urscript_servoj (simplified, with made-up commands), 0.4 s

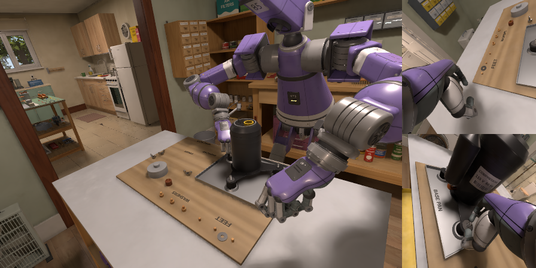R joints 84 59 -78 130 49 -54 30, 415 -105 40, -1 0 -100, 71 71 -1, 11, tips 17 28 106, 18 62 108, 7 45 65, -10 42 57. L joints 103 40 -72 64 91 -58 -25, 664 210 111, 0 0 -100, -73 68 0, 18, tips 17 -24 106, 17 -70 108, 6 -44 74, -10 -40 66. Torso joints 415. Base. Camera 986 324 454, -64 -65 -40, -67 73 -13
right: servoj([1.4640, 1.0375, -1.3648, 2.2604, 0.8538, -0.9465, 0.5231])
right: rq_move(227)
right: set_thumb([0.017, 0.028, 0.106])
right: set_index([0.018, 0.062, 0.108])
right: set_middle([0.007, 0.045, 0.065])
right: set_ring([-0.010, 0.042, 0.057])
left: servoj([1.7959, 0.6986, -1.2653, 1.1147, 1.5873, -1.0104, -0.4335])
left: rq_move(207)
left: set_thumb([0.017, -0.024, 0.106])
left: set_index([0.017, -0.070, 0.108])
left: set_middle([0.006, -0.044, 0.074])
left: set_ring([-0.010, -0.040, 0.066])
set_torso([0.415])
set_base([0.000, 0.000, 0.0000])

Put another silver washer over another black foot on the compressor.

right: servoj([1.4638, 1.0374, -1.3649, 2.2604, 0.8529, -0.9463, 0.5234])
right: rq_move(229)
left: rq_move(208)
left: set_thumb([0.016, -0.024, 0.106])
